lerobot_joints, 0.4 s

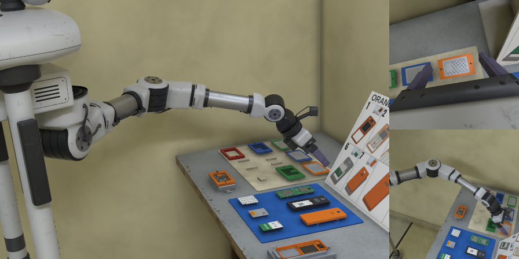R joints -32 92 105 67 97 41 -25, 1008 -39 52, 59 -17 -79, -29 -96 -1, 107. Torso joints 637. Base. Camera -155 -1206 703, 50 81 -32, 83 -55 -7
{"j1.pos": -32.3, "j2.pos": 92.5, "j3.pos": 105.2, "j4.pos": 66.8, "j5.pos": 97.1, "j6.pos": 41.3, "j7.pos": -24.6, "grip.pos": 97, "t1.pos": 636.9, "forward.pos": 0.0, "left.pos": 0.0, "turn_left.pos": 0.0}

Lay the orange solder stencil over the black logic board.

{"j1.pos": -32.3, "j2.pos": 91.6, "j3.pos": 105.8, "j4.pos": 66.4, "j5.pos": 97.9, "j6.pos": 40.4, "j7.pos": -24.8, "grip.pos": 97, "t1.pos": 636.9, "forward.pos": -0.1, "left.pos": 0.1, "turn_left.pos": 0.0}
